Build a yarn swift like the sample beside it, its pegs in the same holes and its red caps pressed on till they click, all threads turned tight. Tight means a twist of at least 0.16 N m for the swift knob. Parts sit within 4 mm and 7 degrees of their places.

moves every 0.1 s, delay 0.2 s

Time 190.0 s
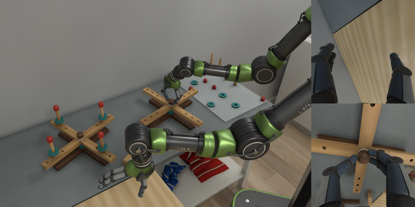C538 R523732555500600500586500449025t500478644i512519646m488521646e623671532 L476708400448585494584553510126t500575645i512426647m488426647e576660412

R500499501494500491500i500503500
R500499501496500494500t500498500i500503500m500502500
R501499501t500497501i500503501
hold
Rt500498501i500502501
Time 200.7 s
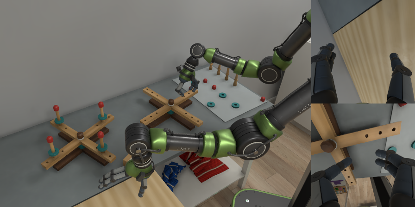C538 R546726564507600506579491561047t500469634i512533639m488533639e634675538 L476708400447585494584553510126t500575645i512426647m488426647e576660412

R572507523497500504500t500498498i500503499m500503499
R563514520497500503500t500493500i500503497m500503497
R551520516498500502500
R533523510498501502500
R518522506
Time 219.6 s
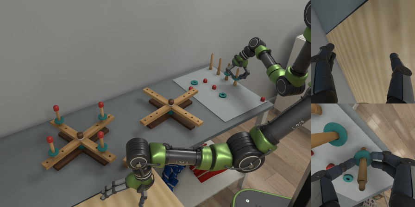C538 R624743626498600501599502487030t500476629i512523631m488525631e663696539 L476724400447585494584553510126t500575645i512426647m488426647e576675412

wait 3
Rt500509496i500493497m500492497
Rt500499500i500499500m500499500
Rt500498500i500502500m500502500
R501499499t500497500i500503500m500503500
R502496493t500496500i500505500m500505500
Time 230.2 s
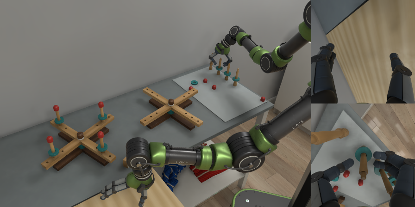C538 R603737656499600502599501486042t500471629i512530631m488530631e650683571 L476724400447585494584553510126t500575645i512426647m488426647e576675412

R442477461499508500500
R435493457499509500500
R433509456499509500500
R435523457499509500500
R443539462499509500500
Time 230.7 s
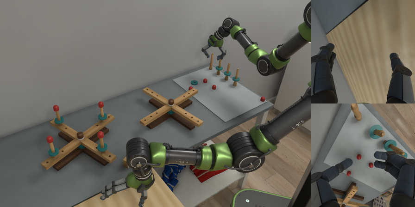C538 R586722646500600501597500477045t500468629i512531631m488531631e644685567 L476724400447585494584553510126t500575645i512426647m488426647e576675412

R453551468499508501500
R467557477500507501500
R480556485500507501500
R490547492
R496536497
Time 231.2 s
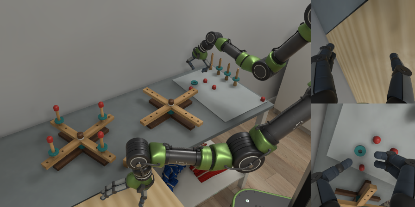C538 R565737631500600500594500466045t500468629i512531631m488531631e637686559 L476724400448585494584553510126t500575645i512426647m488426647e576675412

R499522499
hold
hold
R501500499500501500500
hold
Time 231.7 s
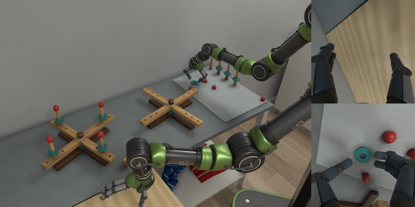C538 R562751629500600500592500462045t500468629i512531631m488531631e636686559 L476724400447585494584553510126t500575645i512426647m488426647e576675412

hold
hold
hold
R501506500
R501512500
R501512500
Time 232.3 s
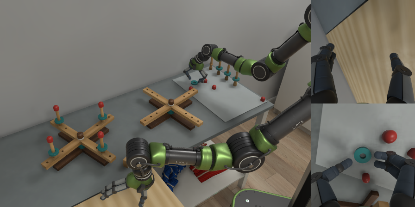C538 R562751629500600500592500461045t500468629i512531631m488531631e636686559 L476724400447585494584553510126t500575645i512426647m488426647e576675412

hold
R501503500
hold
hold
hold
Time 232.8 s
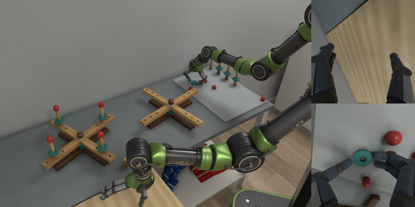C538 R562754629500600500592500461045t500468629i512531631m488531631e636685559 L476724400447585494584553510126t500575645i512426647m488426647e576675412

hold
Rt500505500i500491500m500495500
Ri500490500
Rt500505500i500495500m500495500
Rt500505500i500495500m500495500
Rt500499500i500500499m500495500
Rt500503499i500497499m500497499
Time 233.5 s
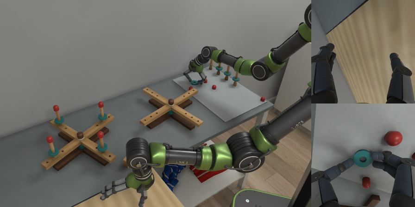C538 R562754630500600500592500461035t500473629i512524631m488527631e635685559 L476724400447585494584553510126t500575645i512426647m488426647e576675412

Rt500504498i500496498
Rt500506498i500496498m500497498
Ri500495498
R500498500t500505498m500496498
R501487500500499500500t500506498i500494498
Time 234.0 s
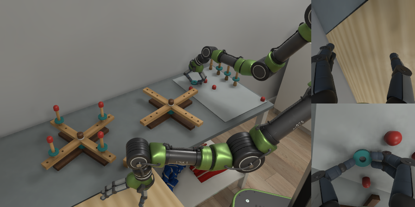C538 R562754629500600500592500461031t500475629i512523631m488524631e636685559 L476724400447585494584553510126t500575645i512426647m488426647e576675412

R502473502500498500500
R507454508501497500500t500507497i500493498m500495498
R513441515500496500500t500508497
R522436527500495500500
R531440539500494500500t500509496i500492497m500494498
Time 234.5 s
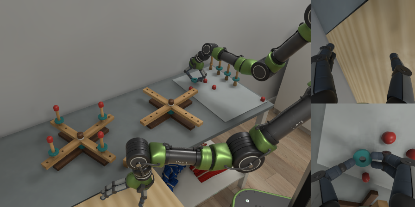C538 R562748630500600500593500463031t500475629i512523630m488524630e636686559 L476724400448585494584553510126t500575645i512426647m488426647e576675412

R539451550500494500500t500510496i500491497
R544462557500494500500t500510495i500491496m500493497
R547473561500494500500t500511495i500490496m500492497
R549481562500494500500
R546487558500494500500
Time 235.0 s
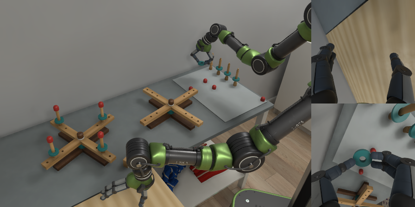C538 R574726646500600501595500470031t500475629i512523631m488524630e638682568 L476724400447585494584553510126t500575645i512426647m488426647e576675412

R540492550500495500500t500513494i500489495m500491496
R531497538
R522501526500498499500
R512502514t500514493i500488495m500490496
R506501506501499500500
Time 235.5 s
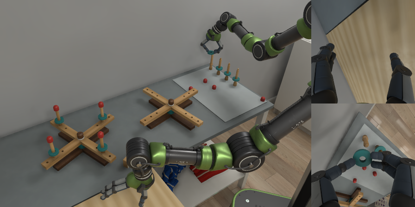C538 R590721668500600500597500477031t500475629i512523631m488524630e641672584 L476723400447585494584553510126t500575645i512426647m488426647e576675412

Rt500515492i500487494m500489495
hold
Rt500516491i500486494m500488495
hold
Rt500517490i500485493
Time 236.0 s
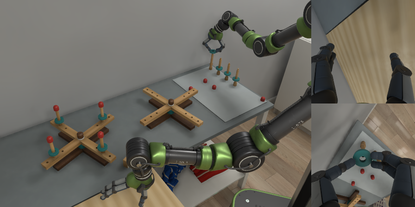C538 R593722672500600500598500478031t500475629i512523631m488524630e642670587 L476724400447585494584553510126t500575645i512426647m488426647e576675412

hold
Rt500518490i500484493m500487494
hold
Rt500519489i500483492m500486494
hold
R501499499t500520488m500485493
R501502499
R501505498501500501500t500521487i500482491m500484493
R501507498
R501509498
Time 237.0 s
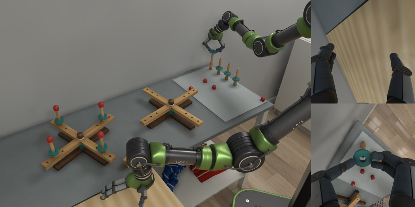C538 R593723672500600501598500478031t500475628i512523631m488524631e642670587 L476724400447585494584553510126t500575645i512426647m488426647e576675412

R501510499501500500500
R501512499
R501519499
R501527499
R501533499
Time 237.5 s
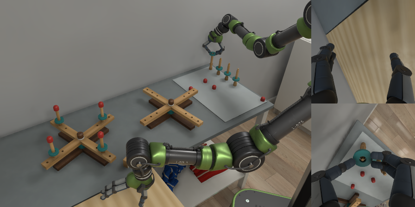C538 R593727672499600502598501478031t500475628i512523631m488524631e642670586 L476724400447585494584553510126t500575645i512426647m488426647e576675412

R501535498
R501532498
R501527498
R501517499
hold
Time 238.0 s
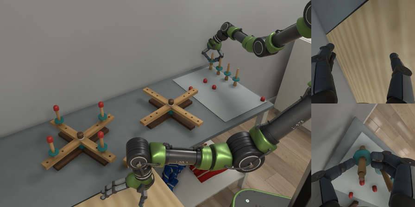C538 R593740672500600502598501478031t500475628i512523631m488524631e642670587 L476724400447585494584553510126t500575645i512426647m488426647e576675412

hold
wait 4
R500499499t500511495i500490496m500491497
Rt500499500i500499500m500499500
Rt500498500i500501500m500502500
R501497499t500497500i500503500m500503500
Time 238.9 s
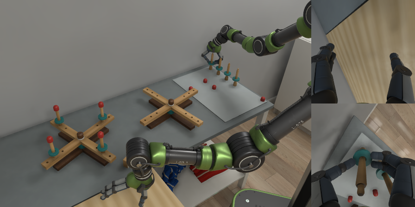C538 R593744672499600502598501478031t500475629i512523631m488524631e641669588 L476724400447585494584553510126t500575645i512426647m488426647e576675412

R501488499t500496500i500505500m500505500
R501476498t500496500i500506500m500505500
R502461497m500504500
R503449495t500498501
R504446492
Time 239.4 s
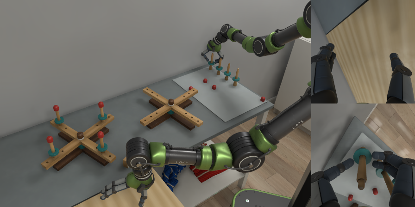C538 R593741672499600502598501478039t500471629i512527631m488528631e642669587 L476724400447585494584553510126t500575645i512426647m488426647e576675412

R506451488
R507464485
R508476485
R506487488
hold
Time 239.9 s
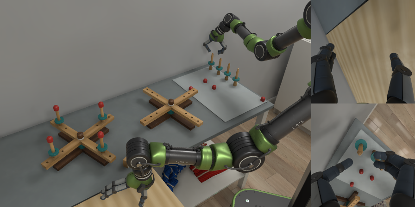C538 R594722669499600502598501478043t500469630i512530631m488530631e643674583 L476724400447585494584553510126t500575645i512426647m488426647e576675412

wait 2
R501499499
hold
Rt500499500
Rt500494506i500505505m500505505
Rt500480514i500519513m500519513
Rt500466516i500534516m500534516
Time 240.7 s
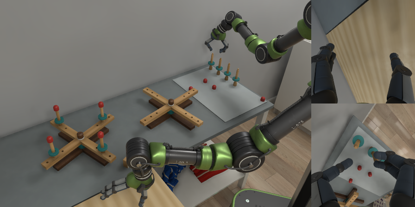C538 R596719666499600502598501478043t500469630i512530631m488530631e644676581 L476724400447585494584553510126t500575645i512426647m488426647e576675412

Rt500466511i500538511m500537511
hold
Rt500487499i500513499m500513499
Rt500494499i500503499m500504499
Rt500496499
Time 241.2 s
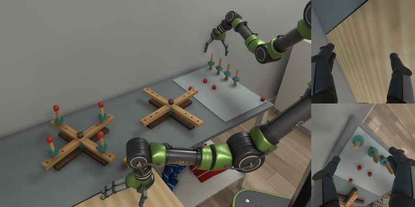C538 R596719666499600502598501478122t500431646i512571647m488570647e644676581 L476724400447585494584553510126t500575645i512426647m488426647e576675412

Rt500503500i500496500m500496500
Rt500512500i500488500m500488500
Rt500512500i500488500m500488500
Rt500511500i500489500m500489500
Rt500511500i500489500m500489500
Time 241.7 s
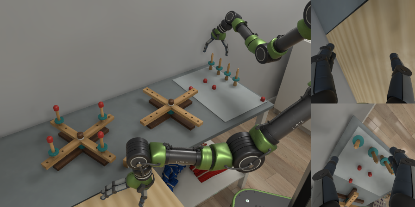C538 R596719666499600502598501478116t500433646i512566647m488566647e644676581 L476724400447585494584553510126t500575645i512426647m488426647e576675412

Rt500511500i500489500m500489500
Rt500511500i500489500m500489500
Rt500511500i500489500m500489500
Rt500511500i500489500m500489500
Rt500511500i500489500m500488500
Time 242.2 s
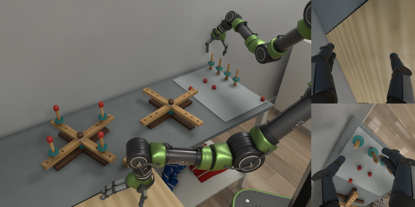C538 R596719666499600502598501478084t500449646i512550647m488550647e644676581 L476724400447585494584553510126t500575645i512426647m488426647e576675412

Rt500511500i500489500m500488500
Rt500512500i500488500m500488500
R500498498t500512500i500488500m500488500
R497493492t500505500i500496500m500497500
R492489482t500510497i500492498m500492498
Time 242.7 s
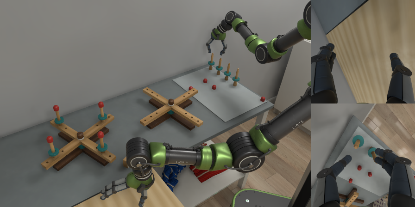C538 R596719666499600502598501478051t500465646i512534647m488533647e644676581 L476724400447585494584553510126t500575645i512426647m488426647e576675412

R483492466t500504500i500496500m500496500
R474498450499500500500t500509497i500492498m500492498
R469510440t500520493i500484496m500484496
R467520437t500504500i500497500m500497500
R470534442499500500500t500510497i500491498m500491498
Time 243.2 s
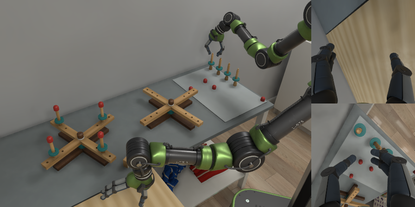C538 R590718655499600502598501478031t500476644i512524646m488524646e644679575 L476723400447585494584553510126t500575645i512426647m488426647e576675412

R475545451499500500500t500488505i500507503m500507503
R483551464i500506502m500506502
R489551477499500500500i500507502
R495542488
R498532494t500499500
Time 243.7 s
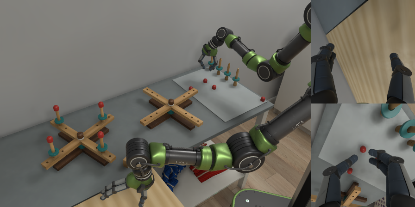C538 R580733635500600501598500478028t500477645i512522647m488522646e644688560 L476724400448585494584553510126t500575645i512426647m488426647e576675412

R500519498
hold
hold
hold
hold
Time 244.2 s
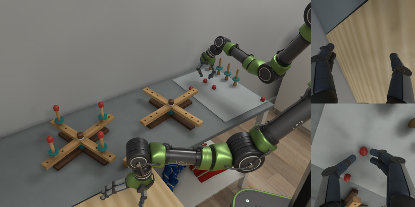C538 R579743633500600500598500478032t500475646i512524647m488524647e644689558 L476724400447585494584553510126t500575645i512426647m488426647e576675412

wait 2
R501508500
R501516500
R501521500
R500519500
R501513499
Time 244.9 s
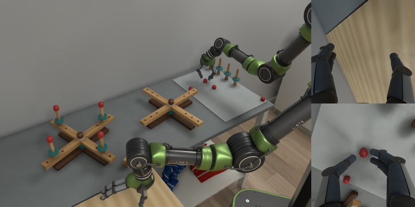C538 R579746633500600500598500478032t500475646i512524647m488524647e644689558 L476724400447585494584553510126t500575645i512426647m488426647e576675412

hold
R501502499
hold
hold
hold
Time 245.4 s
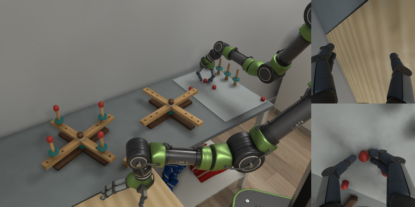C538 R579751633500600500598500478032t500475646i512524647m488524647e644689558 L476724400447585494584553510126t500575645i512426647m488426647e576675412

hold
R501499500t500509500i500491500m500491500
Rt500504499i500497499m500497499
Rt500515495i500489497m500488497
R500499500t500505500i500495500m500495500
Rt500500501i500497501m500497501
R500497500t500507498i500493498m500493498
R501486500t500521489i500484493m500484493
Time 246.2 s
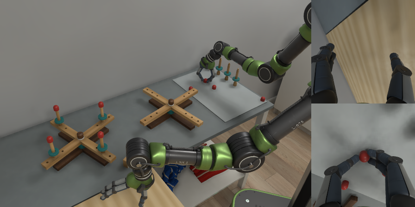C538 R579751633500600500598500478017t500483644i512518646m488517646e644688558 L476724400447585494584553510126t500575645i512426647m488426647e576675412

R502471502500500499500t500531481i500476488m500477488
R504451509t500529483
R507437518499500498500t500529484i500475488m500475488
R513433533499500498500t500527485i500474488
R519438547499500497500
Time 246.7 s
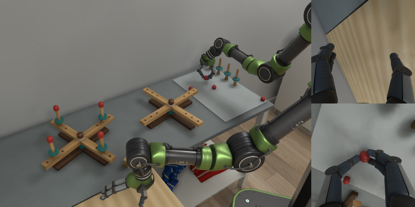C538 R579744634501600500598500478013t500486643i512517646m488516646e644688558 L476724400448585494584553510126t500575645i512426647m488426647e576675412

R523451560
R526464568499500497500
R526477568
R524486561500500498500
R519494547
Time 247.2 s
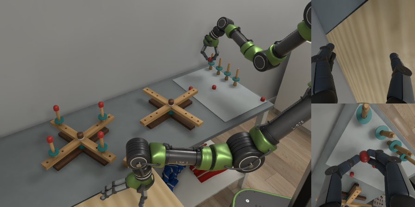C538 R585722653504600499597496478013t500486643i512517646m488516646e640679574 L476724400447585494584553510126t500575645i512426647m488426647e576675412

R514499532500500499500
R509500518
hold
hold
hold
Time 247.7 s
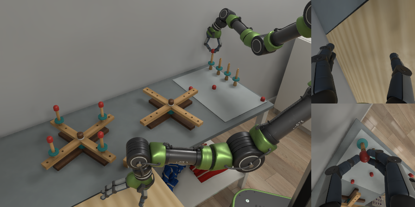C538 R592719671506600498597494478013t500486643i512517646m488516646e639667589 L476723400447585494584553510126t500575645i512426647m488426647e576675412

hold
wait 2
R500500499500500499500
R499500499500500498500
R499501499499500497500
R499501499499500496500t500527486i500474487
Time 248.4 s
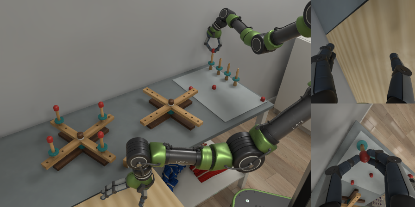C538 R592719672506600498597493478013t500486643i512517646m488516646e639667589 L476723400447585494584553510126t500575645i512426647m488426647e576675412

R499502498
R499502498
R500504498
R500505499
R501506499
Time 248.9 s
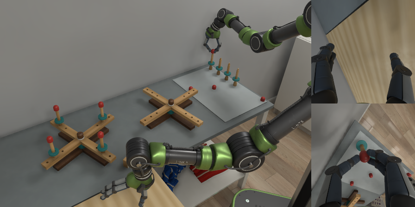C538 R591720672510599497597490478013t500485643i512516646m488516646e638665590 L476724400447585494584553510126t500575645i512426647m488426647e576675412

R501505499
R501505499
R501505499
R500506499
R501507498
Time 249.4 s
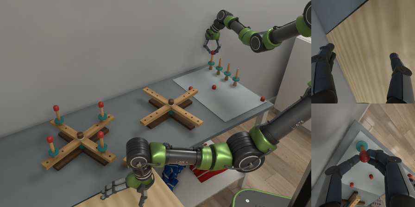C538 R591723672510599497597489478013t500485643i512516646m488516646e638665590 L476724400447585494584553510126t500575645i512426647m488426647e576675412

R501509498
R501511498
R501512499
hold
hold
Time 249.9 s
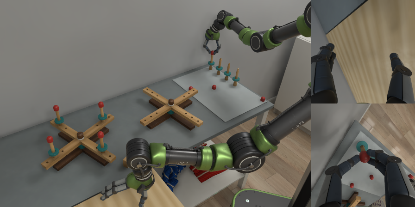C538 R591723672510599498597490478013t500486643i512516645m488516646e637664591 L476724399447585494584553510126t500575645i512426647m488426647e576675412

Rt500528484i500476489m500476489
hold
hold
hold
hold
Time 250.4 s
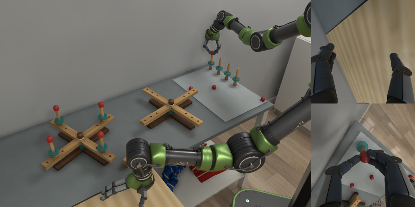C538 R591723672510599498597490478013t500486642i512517645m488516645e637664591 L476724399447585494584553510126t500575645i512426647m488426647e576675412

R501499499
R500489499
R500480500499500500500
R500471500
R499463496500499500500
R496458490500498500500
R484458473500496500500
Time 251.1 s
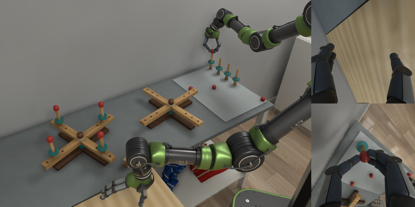C538 R591720673511599497597489478013t500486643i512517646m488516646e637664591 L476724400448585494584553510126t500575645i512426647m488426647e576675412

R471461456500494500500
R460471440500492500500
R453479431500491500500
R451488426500491500500
R450493424499491500500
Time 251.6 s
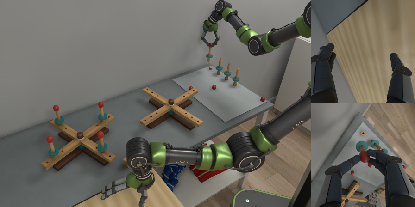C538 R583704662511599498598489484013t500486643i512517646m488516646e634668585 L476723400447585494584553510126t500575645i512426647m488426647e576675412

R451496424499491500500
R450498424499491500500
R450499424499491500500
R450499424500491501500
R450500424500491501500
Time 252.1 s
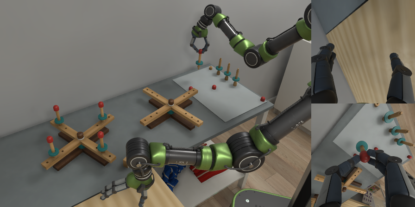C538 R564701632511599500599489496013t500486643i512517646m488516646e627676570 L476724400447585494584553510126t500575645i512426647m488426647e576675412

R450499424500491501500
R450499424499492500500
R450499424499491500500
R450500425499491500500
R450500425500491501500
